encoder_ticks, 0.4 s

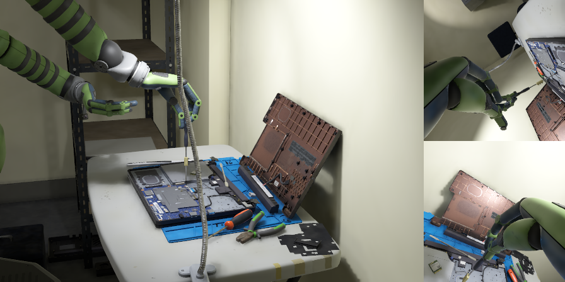R joints -6 14 -15 125 20 -22 -34, 646 -339 193, 36 -5 -93, 92 -12 36, 1, tips 17 33 146, 24 48 142, 6 50 141. L joints -89 83 -66 133 -11 -98 -36, 532 -168 201, 90 -43 0, 43 90 1, 26, tips 15 -20 147, 23 -62 144, 7 -62 144. Torso joints 351. Camera 354 -1687 597, 25 92 -31, 97 -26 0
1985,2202,1883,3470,2280,1802,1663,1,17,33,146,24,48,142,6,50,141,1040,2997,1292,3560,1920,937,1644,26,15,-20,147,23,-62,144,7,-62,144,351

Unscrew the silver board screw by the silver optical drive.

2322,2202,2172,3434,1719,1899,2017,0,17,47,145,21,38,137,6,43,138,1040,2997,1291,3560,1920,938,1644,27,15,-20,146,23,-62,144,7,-62,144,350
